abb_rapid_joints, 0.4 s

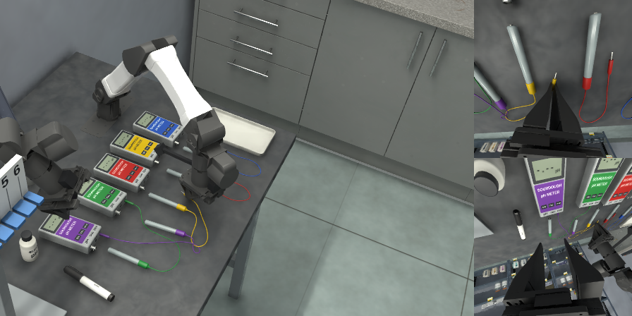R joints 40 -31 125 53 96 30, 235 -147 146, 47 27 -84, -19 96 20, 40. L joints 27 37 79 62 91 8, 406 120 18, 4 -1 -100, 31 95 1, 5. Camera 802 -851 1215, -20 68 -71, 91 39 12
T_ROB_R: MoveAbsJ [39.8,-30.8,125.1,53.4,95.6,29.9], vmax, fine, tool0;
T_ROB_R: g_MoveTo 40.0;
T_ROB_L: MoveAbsJ [26.8,36.7,79.1,62.1,90.6,8.5], vmax, fine, tool0;
T_ROB_L: g_MoveTo 4.6;

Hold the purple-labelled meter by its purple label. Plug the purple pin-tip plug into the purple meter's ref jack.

T_ROB_L: MoveAbsJ [25.6,39.2,75.1,63.9,91.1,22.7], vmax, fine, tool0;
T_ROB_L: g_MoveTo 0.0;
